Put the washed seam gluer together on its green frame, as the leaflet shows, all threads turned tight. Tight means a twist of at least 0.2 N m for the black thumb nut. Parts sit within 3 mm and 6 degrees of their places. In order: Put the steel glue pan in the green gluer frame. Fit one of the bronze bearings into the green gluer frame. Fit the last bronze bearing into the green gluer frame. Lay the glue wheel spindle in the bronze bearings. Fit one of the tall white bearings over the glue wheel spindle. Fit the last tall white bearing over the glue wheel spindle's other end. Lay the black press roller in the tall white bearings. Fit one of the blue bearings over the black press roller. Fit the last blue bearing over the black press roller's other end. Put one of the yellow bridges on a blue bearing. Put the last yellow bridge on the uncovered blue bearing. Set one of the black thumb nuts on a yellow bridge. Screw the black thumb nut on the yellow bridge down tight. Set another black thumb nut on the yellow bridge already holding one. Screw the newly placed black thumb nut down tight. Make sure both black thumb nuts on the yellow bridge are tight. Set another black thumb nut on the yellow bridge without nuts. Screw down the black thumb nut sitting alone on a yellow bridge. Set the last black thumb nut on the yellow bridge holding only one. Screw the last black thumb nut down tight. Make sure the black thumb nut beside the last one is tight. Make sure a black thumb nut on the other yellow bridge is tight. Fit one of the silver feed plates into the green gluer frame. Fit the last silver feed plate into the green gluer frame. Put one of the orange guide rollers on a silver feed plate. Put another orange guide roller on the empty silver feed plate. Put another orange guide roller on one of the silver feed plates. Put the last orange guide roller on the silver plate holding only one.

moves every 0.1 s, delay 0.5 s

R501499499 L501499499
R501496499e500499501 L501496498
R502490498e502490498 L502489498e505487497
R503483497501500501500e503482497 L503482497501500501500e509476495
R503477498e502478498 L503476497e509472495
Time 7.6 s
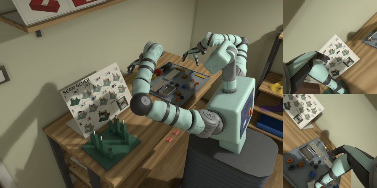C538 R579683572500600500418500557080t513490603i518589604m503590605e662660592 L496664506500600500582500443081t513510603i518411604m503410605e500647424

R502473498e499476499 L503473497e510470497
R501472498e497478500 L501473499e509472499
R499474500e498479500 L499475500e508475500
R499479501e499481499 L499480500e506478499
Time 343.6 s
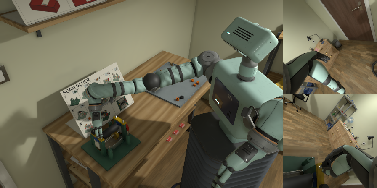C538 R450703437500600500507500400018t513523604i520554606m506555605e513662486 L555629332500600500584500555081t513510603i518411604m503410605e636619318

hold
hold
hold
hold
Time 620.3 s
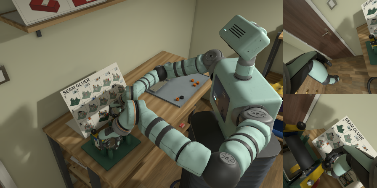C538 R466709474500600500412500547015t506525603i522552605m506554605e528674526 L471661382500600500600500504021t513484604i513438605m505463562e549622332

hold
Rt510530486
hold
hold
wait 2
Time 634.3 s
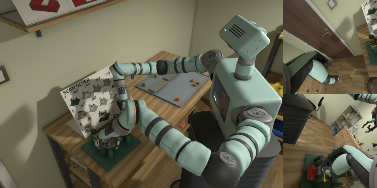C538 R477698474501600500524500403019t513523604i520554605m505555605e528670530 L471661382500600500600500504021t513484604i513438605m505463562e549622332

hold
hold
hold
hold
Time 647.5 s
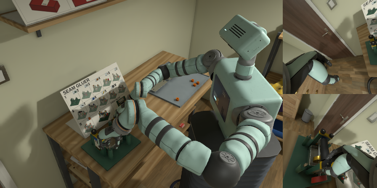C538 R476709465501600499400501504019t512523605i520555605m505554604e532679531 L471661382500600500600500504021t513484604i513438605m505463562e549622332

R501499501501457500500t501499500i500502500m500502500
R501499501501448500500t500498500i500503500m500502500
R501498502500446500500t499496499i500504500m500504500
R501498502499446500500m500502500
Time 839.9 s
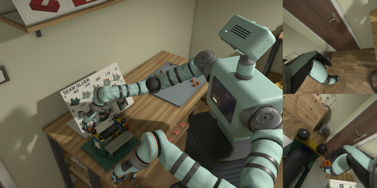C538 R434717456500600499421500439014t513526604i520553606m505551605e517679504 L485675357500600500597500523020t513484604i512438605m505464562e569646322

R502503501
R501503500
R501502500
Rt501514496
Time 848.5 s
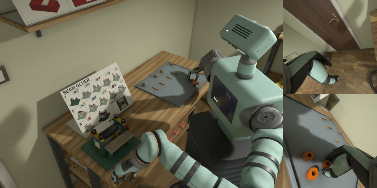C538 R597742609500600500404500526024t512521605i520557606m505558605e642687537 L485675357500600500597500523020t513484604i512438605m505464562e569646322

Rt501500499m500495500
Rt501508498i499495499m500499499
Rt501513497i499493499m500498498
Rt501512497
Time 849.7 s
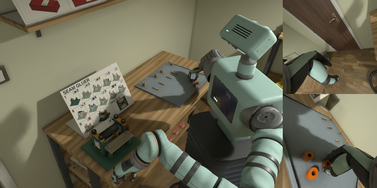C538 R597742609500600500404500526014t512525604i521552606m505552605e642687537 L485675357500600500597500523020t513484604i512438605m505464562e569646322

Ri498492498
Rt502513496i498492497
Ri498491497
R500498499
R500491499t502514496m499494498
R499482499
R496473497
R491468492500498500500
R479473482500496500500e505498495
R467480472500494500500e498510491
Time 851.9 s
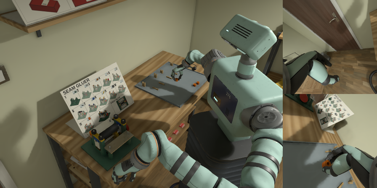C538 R559720577501600500400501504013t512525604i520552606m505551605e643685539 L485675357500600500597500523020t513484604i512438605m505464562e569646322

R461488467499493501500e464496528
R461488467499492501500e459498526
R461487467499492501500e453500522
R461487467499493501500e449499518
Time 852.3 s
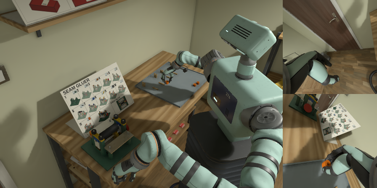C538 R538714560501600501400501492013t512525604i520552606m505551605e630687550 L485675357500600500597500523020t513484604i512438605m505464562e569646322

R460487467500493501500e446497516
R461487467500493500500e444495512
R461487466499493500500
R461488465499493501500
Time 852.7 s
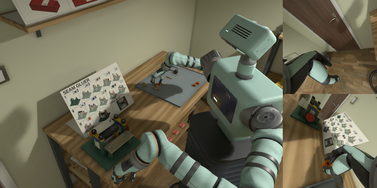C538 R523710547500600500402501482013t512525604i520552606m505551605e617686560 L485675357500600500597500523020t513484604i512438605m505464562e569646322

R463489464499492501500e445496496
R465488462499492501500e446498491
R467489460499492501500e448498486
R469490458499492501500t501514496m500494497e450500480
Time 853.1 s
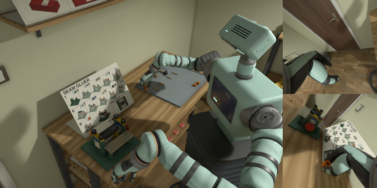C538 R505705532501600501404501471013t512525604i520552606m505551605e593684567 L485675357500600499597500523020t513484604i512438605m505464562e569646322

R471491455499492501500e452502475
R474492453500492501500e455503471
R477493451499492501500e458504467
R479494450499492500500e462504465
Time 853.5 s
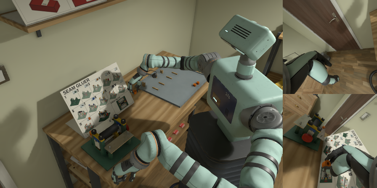C538 R486700514501600500409501459013t512525604i520552606m505551605e563681565 L485675357500600499597500523020t513484604i512438605m505464562e569646322

R482496449499492500500e465504463
R485496448499493501500e469504461
R488497447499493501500e473503460
R491498446499492500500e476501458
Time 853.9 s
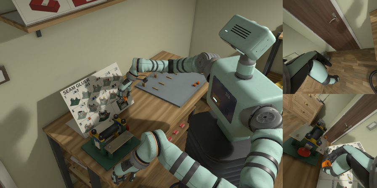C538 R475697496500600501413501450013t512525604i520552606m505551605e547681556 L485675357500600499597500523020t513484604i512438605m505464562e569646322

R492499446499492500500e478500457
R492500446499492501500e481499456
R492502446499492501500e484499455
R492507448499493500500
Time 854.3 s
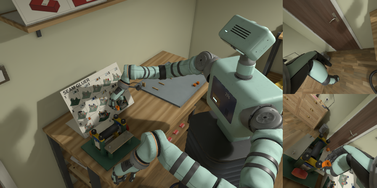C538 R466696471500600501420501440013t512525604i520552606m505551605e529682536 L485675357500600499597500523020t513484604i512438605m505464562e569646322

R494518457500494500500
R496526467500495501500
R499529480499497501500
R501528490
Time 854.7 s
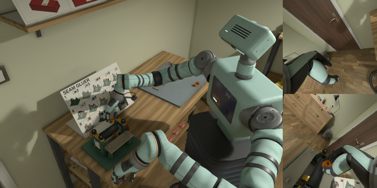C538 R462697448500600500427500431013t512525604i520551606m505551605e520681518 L485675357500600500597500523020t513484604i512438605m505464562e569645322

R501522496
R501515500
R501507501
hold
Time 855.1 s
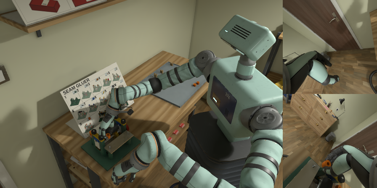C538 R460707433500600501432501427013t512525604i520551606m505551605e519683505 L485675357500600500597500523020t513484604i512438605m505464562e569646322

hold
hold
hold
hold
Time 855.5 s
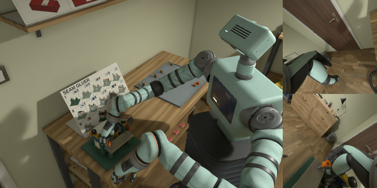C538 R459715432500600500432500426013t512525604i520551606m505551605e521686504 L485675357500600500597500523020t513484604i512438605m505464562e569646322

R502498501
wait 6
R502500501
R503502501
R502503501499499500500
R502504501
R502504501
R501503500
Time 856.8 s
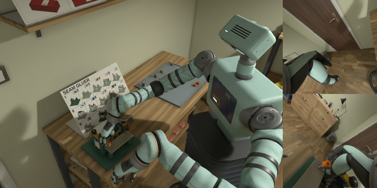C538 R460715432500600500432500426013t512525604i520551606m505551605e521686504 L485675357500600500597500523020t513484604i512438605m505464562e569646322

R501503500
R501504501
R501504501
R501503501
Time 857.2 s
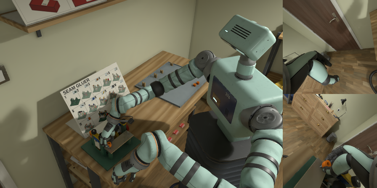C538 R460717432500600499433500426013t512525604i520551606m505551605e522687505 L485675357500600500597500523020t513484604i512438605m505464562e569646322

R501503501
R501503501
R501502501
hold
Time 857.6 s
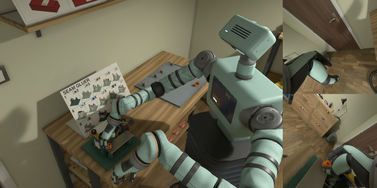C538 R460719432500600499433500426013t512525604i520551606m505551605e523688505 L485675357500600500597500523020t513484604i512438605m505464562e569646322

hold
Rt501510497i499493498m500496498
Rt500504499i500498499m500499499
Rt500499500i500501500m500501500
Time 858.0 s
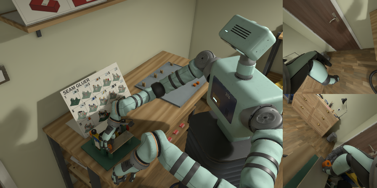C538 R460721432500600499433500426013t512525604i520551606m505551605e523688504 L485675357500600500597500523020t513484604i512438605m505464562e569646322

Rt500499500i500502500m500501500
Rt500498500i499502500m500502500
Rt500498500i499502500m500503500
Rt500495500i500507500m500506500
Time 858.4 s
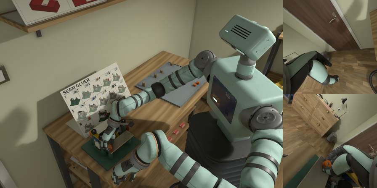C538 R460721432500600499433500426015t512524605i521552606m505552605e523688504 L485675357500600500597500523020t513484604i512438605m505464562e569646322

Rt501494500i500507500m500507501
Rt501497500
Rm501503500
hold
hold
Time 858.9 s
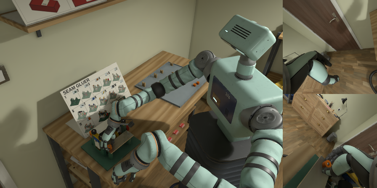C538 R460722432500600499433500426020t511522605i520555606m505554605e523688504 L485675357500600500597500523020t513484604i512438605m505464562e569646322

hold
hold
R501491501
R501482501t501498500i500502499m500502500
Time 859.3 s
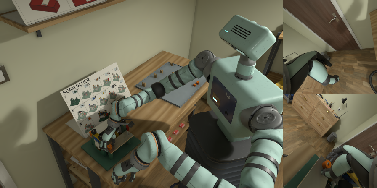C538 R460722432500600499433500426030t512518605i520561606m506561605e523688504 L485675357500600500597500523020t513484604i512438605m505464562e569646322

R501472501
R501463501t500498500i500501500
R502456506500501500500
R503454513500502499500
R505466529500504499500
R507480543500506500500
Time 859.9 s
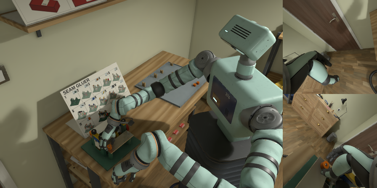C538 R460718432500600499433500426031t512518605i520561606m506561605e522687505 L485675357500600500597500523020t513484604i512438605m505464562e569646322

R509491551500507500500
R509497554500507500500e515506538
R509499554500507499500e518506537
R509500553500507499500
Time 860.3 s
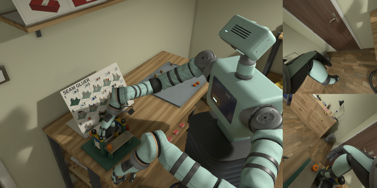C538 R461698436500600499431500427034t513516605i520563606m506563605e518680511 L485675357500600500597500523020t513484604i512438605m505464562e569646322

R510501552501507500500
R511501552501508500500
R514501552501508499500
R518502551500508499500e531499534
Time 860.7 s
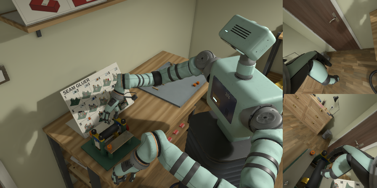C538 R464695458500600499424499435034t513516605i520562606m506563605e525682529 L485675357500600500597500523020t513484604i512438605m505464562e569646322

R521504549500508500500e535501532
R524505548501508500500e538499531
R528506545501508499500e541498528
R531507543500508499500e545498525
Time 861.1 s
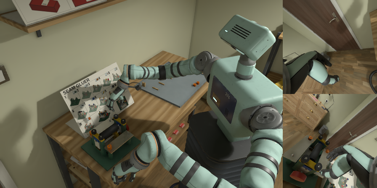C538 R468696481500600499417499444034t513516605i520562606m506563605e536681546 L485675357500600500597500523020t513484604i512438605m505464562e569646322

R534508541500508499500e548499522
R536509539501508499500e550501517
R538510536501508500500e553503511
R540510534501508500500e555505506
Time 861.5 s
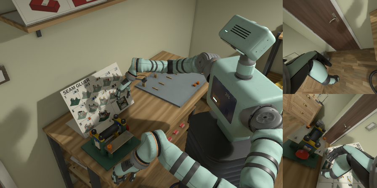C538 R476697500499600499412499453034t513516605i520562606m506563605e548681557 L485675357500600500597500523020t513484604i512438605m505464562e569646322

R543511532501508499500e557506501
R544512530501507499500e558506495
R543512529500507500500e558505490
R543512530500508500500e558504485
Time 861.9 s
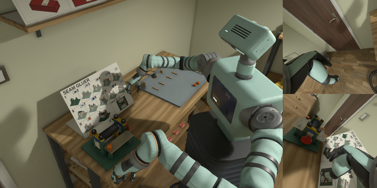C538 R493701520500600499406499466034t513516605i520562606m506563605e576682568 L485675357500600500597500523020t513484604i512438605m505464562e569646322

R544512530501508499500e557502480
R544512530501507499500e554499476
R544512530500507499500e551497473
R544512529500508499500e547497470
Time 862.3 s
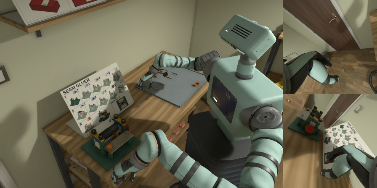C538 R509706532500600500403500475034t513516605i520562606m506563605e596684567 L485675357500600500597500523020t513484604i512438605m505464562e569646322

R544511529501508500500
R544511529501508500500
R543511530500508499500e530495469
R543511529500507499500e520505466
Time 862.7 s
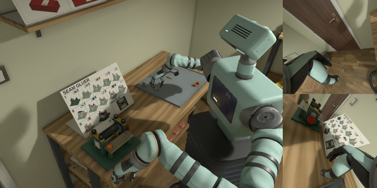C538 R527711545499600500401499486034t513516605i520562606m506563605e621685558 L485675357500600500597500523020t513484604i512438605m505464562e569646322

R543511529501507499500e513513464
R542511529501507500500e508512468
R542511528500507500500e508504477
R542511528500507499500e508498485
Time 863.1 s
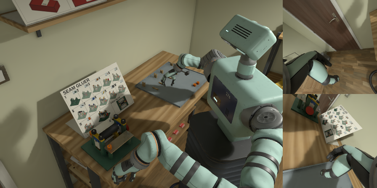C538 R549717560499600500400499499034t513516605i520562606m506563605e643682541 L485675357500600500597500523020t513484604i512438605m505464562e569646322

R542511529500508499500e507497489
R542511529501508499500e505497492
R540511527501507499500e503497496
R536510524500506500500e501498500
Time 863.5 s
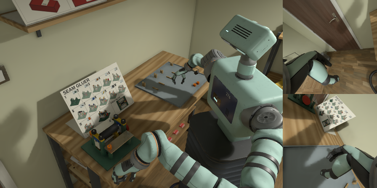C538 R568723573499600500400499510034t513516605i520562606m506563605e648686527 L485675357500600500597500523020t513484604i512438605m505464562e569646322

R529509520500505500500e499501501
R522510515501504499500
R512511509
R504510503
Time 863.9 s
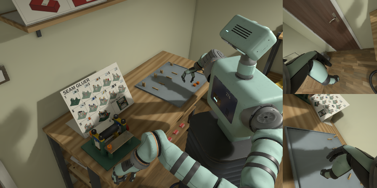C538 R587728586500600500402500521034t513516605i520562606m506563605e650685524 L485675357500600500597500523020t513484604i512438605m505464562e569646322

R501506500
R500501500
hold
hold
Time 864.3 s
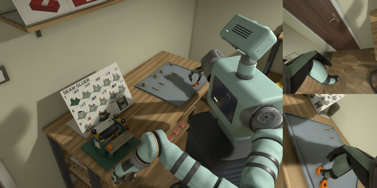C538 R598733594500600500404500528034t513516605i520562606m506563605e650686524 L485675357500600500597500523020t513484604i512438605m505464562e569646322

hold
hold
hold
R499499500
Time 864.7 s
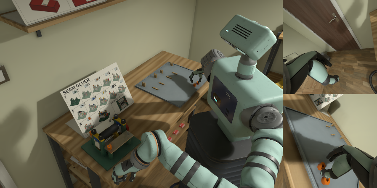C538 R599736594500600500404500528034t513516605i520562606m506563605e649686524 L485675357500600500597500523020t513484604i512438605m505464562e569646322

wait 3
R500503500
R500508500
R499510500
R499511500
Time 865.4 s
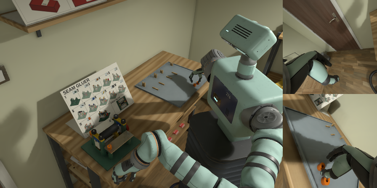C538 R599736594500600500404500528034t513516605i520562606m506563605e649686524 L485675357500600500597500523020t513484604i512438605m505464562e569646322

R500509500
R501506500
R501503500
hold
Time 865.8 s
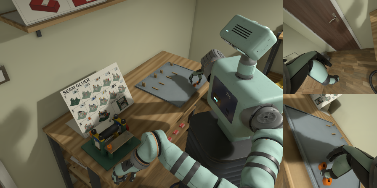C538 R598739594500600500404500528034t513516605i520562606m506563605e648688524 L485675357500600500597500523020t513484604i512438605m505464562e569646322

hold
Rt500504500i500496500m500497500
Rt500506500i500494500m500495500
Ri500494500m500495500
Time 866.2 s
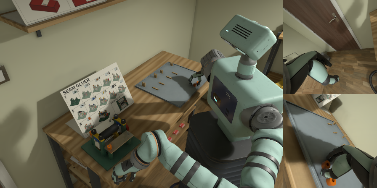C538 R598742594500600500404500528034t513516605i520562606m506563605e647690523 L485675357500600500597500523020t513484604i512438605m505464562e569646322

Rt500505500i500494500m500495500
Rt500504500i500494500m500495500
Rt500504500i500494500m500495500
Rt500502500m500495500
Rt500499500i500499499m500495500
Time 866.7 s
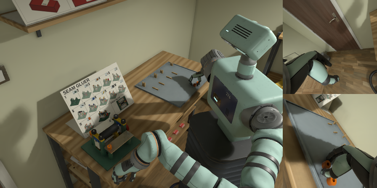C538 R598743594500600500404500528026t513520605i520558606m506559605e647690523 L485675357500600500597500523020t513484604i512438605m505464562e569646322

Rt500502499i500497499m500499500
Rt501509498i499495499m500499499
Rt501514496i499493498m499497498
Rt501512497i499494498
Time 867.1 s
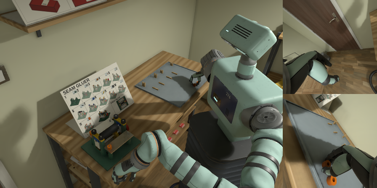C538 R598742594500600500404500528017t513523605i520553606m506554605e647690523 L485675357500600500597500523020t513484604i512438605m505464562e569646322

Ri499493498m500496498
hold
hold
R500491500t502511497m500495498
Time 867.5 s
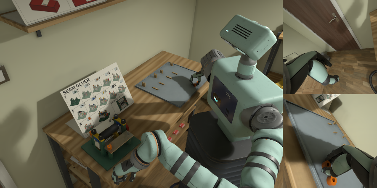C538 R598742594500600500404500528015t513524605i520551606m506552605e647690523 L485675357500600500597500523020t513484604i512438605m505464562e569646322

R499481500t502512497
R496473497
R490469493500498500500i498493498
R477474484500495501500t502513496e505493501
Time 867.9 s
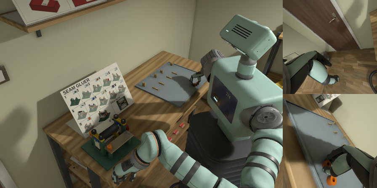C538 R598742594500600500404500528014t512525604i521550606m506552605e647690523 L485675357500600500597500523020t513484604i512438605m505464562e569646322

R464482475499492501500t502514496i498492497m499494498e499501501
R458487471499491500500
R456490471500491500500
R456491471500490501500
